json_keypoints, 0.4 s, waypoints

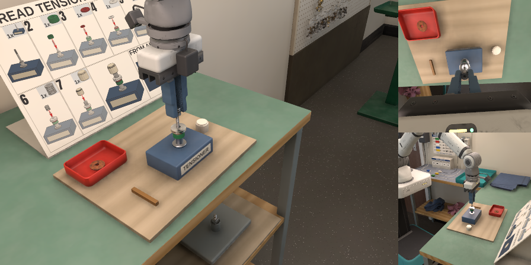R 700 0 127, 0 0 -100, 22 -98 0, 15. Camera 235 309 457, 65 -50 -57, -63 -78 -4
{"arm": {"points": [700.9, 0.6, 246.8, 696.5, 17.4, 126.8, 704.2, -16.5, 126.8]}}

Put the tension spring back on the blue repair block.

{"arm": {"points": [701.1, 0.0, 237.0, 697.1, 15.0, 117.0, 704.0, -15.2, 117.0]}}
